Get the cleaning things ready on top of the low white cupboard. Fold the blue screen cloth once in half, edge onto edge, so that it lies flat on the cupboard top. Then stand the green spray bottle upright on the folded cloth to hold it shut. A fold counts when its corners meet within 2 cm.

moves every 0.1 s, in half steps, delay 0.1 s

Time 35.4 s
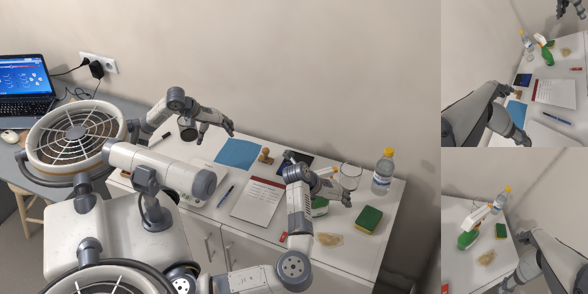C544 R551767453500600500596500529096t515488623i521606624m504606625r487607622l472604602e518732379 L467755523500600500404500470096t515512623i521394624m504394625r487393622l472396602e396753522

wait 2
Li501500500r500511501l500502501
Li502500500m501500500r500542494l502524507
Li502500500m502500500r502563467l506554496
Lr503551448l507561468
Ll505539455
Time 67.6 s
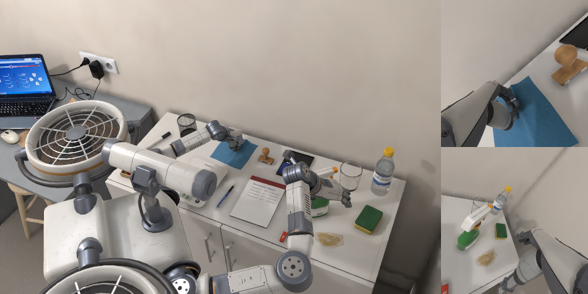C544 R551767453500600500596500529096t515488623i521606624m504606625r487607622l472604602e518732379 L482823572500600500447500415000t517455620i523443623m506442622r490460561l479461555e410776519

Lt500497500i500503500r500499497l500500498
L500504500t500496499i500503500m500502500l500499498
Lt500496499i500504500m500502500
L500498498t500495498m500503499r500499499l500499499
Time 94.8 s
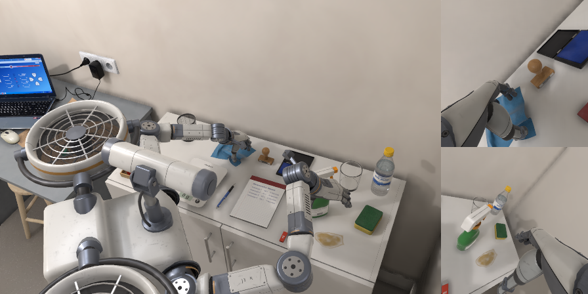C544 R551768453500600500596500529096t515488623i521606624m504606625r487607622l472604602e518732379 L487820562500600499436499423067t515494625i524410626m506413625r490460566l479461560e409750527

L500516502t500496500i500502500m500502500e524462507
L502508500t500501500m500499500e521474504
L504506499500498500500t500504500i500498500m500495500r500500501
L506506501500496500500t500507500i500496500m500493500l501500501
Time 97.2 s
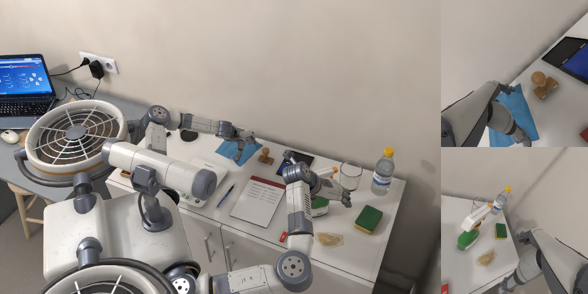C544 R551767453500600500596500529096t515488623i521606624m504606625r487607622l472604602e518732379 L492815563500600500442500418096t515512623i524394624m506393625r490460566l479461560e419735529

L500500502500500500500
hold
L500500500
hold
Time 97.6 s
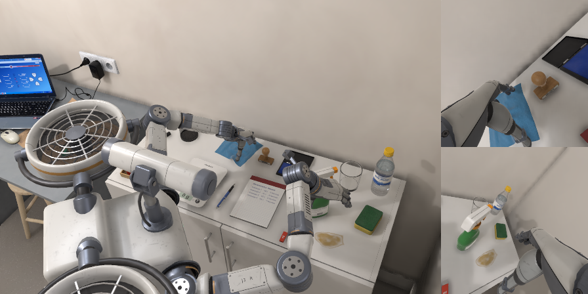C544 R551767453500600500596500529096t515488623i521606624m504606625r487607622l472604602e518732379 L492815563500600500443500418096t515512623i524394624m506394625r490460566l479461560e419735529

L499498504
L497490515502500500500
L492482528506500499500e477516499
L486476540508500498500e465536499
L479474547510500498500
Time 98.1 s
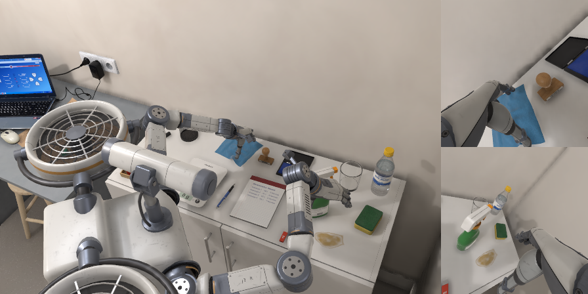C544 R551768453500600500596500529096t515488623i521606624m504606625r487607622l472604602e518732379 L492813566500600502442502418096t515512623i524394624m506394625r490460566l479461560e418736528

L473476548508502498500
L471484545506502501500e467570490
L473496536502504502500e479580488
L477508527500506502500e491582486
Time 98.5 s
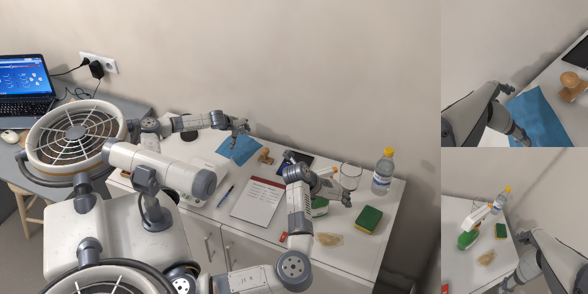C544 R551768453500600500596500529096t515488623i521606624m504606625r487607622l472604602e518732379 L486808576502600507442507419096t515512623i524394624m506394625r490460566l479461560e410748527

L485518515496508503500e503578483
L495524503495510503500e512572481
L503524493494512501500e519566482
L508524490494512501500e519550484
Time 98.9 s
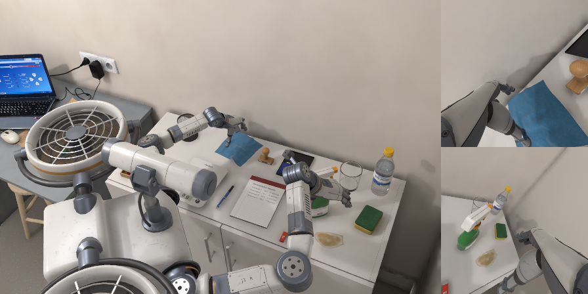C544 R551767453500600500596500529096t515488623i521606624m504606625r487607622l472604602e518732379 L483811580501600505437504422096t515512623i524394624m506394625r490460566l479461560e410765524

L508518490494510501500e516534488
L507510492496506501500e511518494
Le504508497
hold
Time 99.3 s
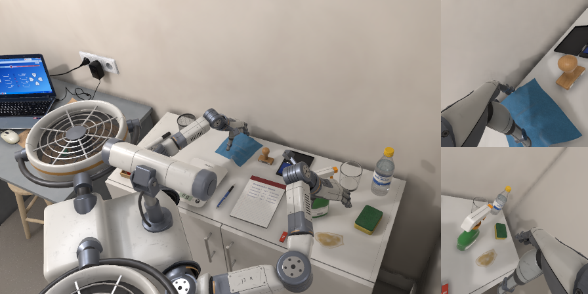C544 R551768453500600500596500529096t515488623i521606624m504606625r487607622l472604602e518732379 L485815578501600501432501427096t515512623i524394624m506394625r490460566l479461560e413773521

L500500500
L500500500
Lt500498501i500503501m500503500
hold
L500502500t500495501i500504501m500505500
L500504500t500495502m500502501
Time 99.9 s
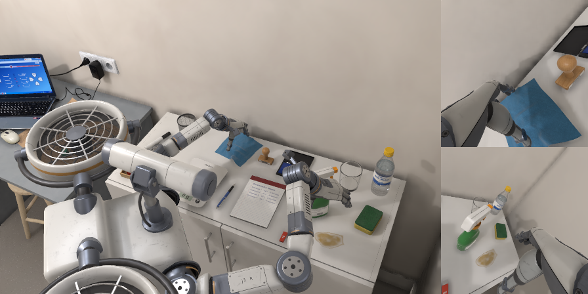C544 R551767453500600500596500529096t515488623i521606624m504606625r487607622l472604602e518732379 L485815578501600501432501427096t515510624i524396625m506396625r490460566l479461560e413774521

Lt500490502i500504501m500504501r500500498l500500498
L500504500t500499500i500502500m500501500r499500500l500499500
Lt500496501i500502501m500504500r500500499l500500499
L500504500t500501499i500501500r500500501l500500501
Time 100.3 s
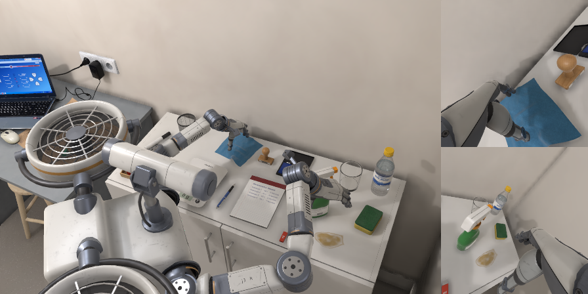C544 R551767453500600500596500529096t515488623i521606624m504606625r487607622l472604602e518732379 L485816578500600501432501427087t515502625i524401626m506400626r490460565l479461559e413774521

Lt500498499i500504499m500505500
L500504500t500500499i500508499m500505500
Lt500494499i500509499m500505500
L500504500t500496500i500504500m500505500
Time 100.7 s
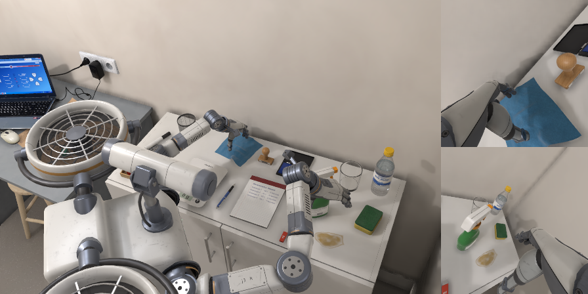C544 R551767453500600500596500529096t515488623i521606624m504606625r487607622l472604602e518732379 L485817578500600501432501427081t515501625i524406626m506405625r490460566l479461559e413774521

Lt500496500i500505500m500505500
L500504500t500495500i500504500m500505500
Li500505500m500505500
L500504498t500496500i500505500m500505500
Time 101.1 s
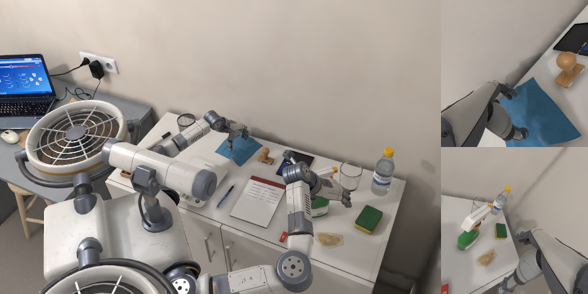C544 R551767453500600500596500529096t515488623i521606624m504606625r487607622l472604602e518732379 L485817578500600501432501427069t515496624i523413625m506411625r490460566l479461560e413775521

Lt500496500i500505500m500505500
L500504500t500496500i500505500m500505500
Lt500491500i500505500m500505500
L502504500t500496500i500505500m500505500
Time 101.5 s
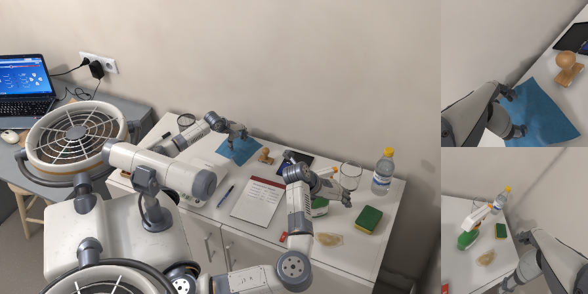C544 R551767453500600500596500529096t515488623i521606624m504606625r487607622l472604602e518732379 L485818577501600501432501427058t515491624i523419625m506417625r490460566l479461560e413775521

L502504500t500492500i500505500m500505500
L500504500t500496500i500505500m500505500
Lt500496500i500505500m500505500
L500504500t500496500i500505500m500505500
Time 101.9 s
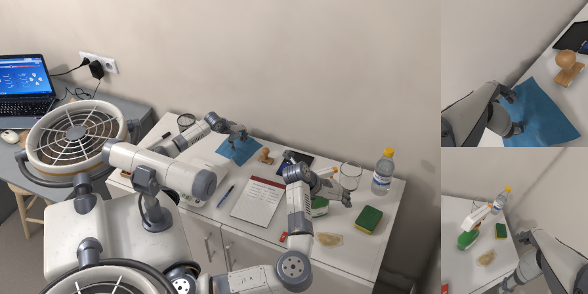C544 R551767453500600500596500529096t515488623i521606624m504606625r487607622l472604602e518732379 L485819577501600501432501427044t515483624i523425625m506423625r490460566l479461560e414775521

L500504500t500496500i500504500m500505500
L500504500t500496500i500503500m500505500
Lt500496500
Li500502499m500502499
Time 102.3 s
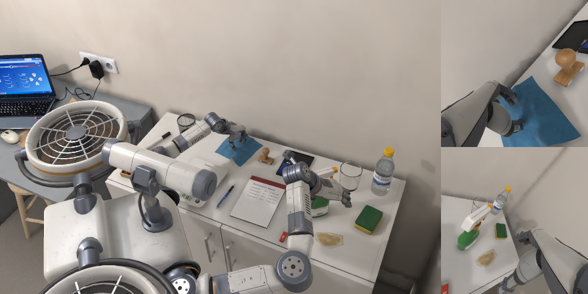C544 R551767453500600500596500529096t515488623i521606624m504606625r487607622l472604602e518732379 L485820577501600501432501427034t515479625i523430625m506429625r490460566l479461560e414775520

L500502500t500497500i501500500m501500500
L500504500t500495499i500502500m500502499
L500508500t500499500i500499501m500500501
L500512500
